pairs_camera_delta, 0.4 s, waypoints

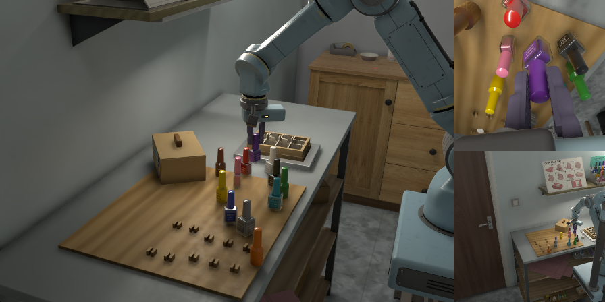R 66 -30 1300, -2 91 41, 99 -4 13, 16. Base. Camera 634, 2 -91 -41

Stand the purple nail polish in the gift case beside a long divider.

position x=+14 y=-72 z=+33 rotation rx=+0.2 ry=-18.7 rz=-8.4 grip=-16 | base forward=+0 left=+0 turn_left=+0.0
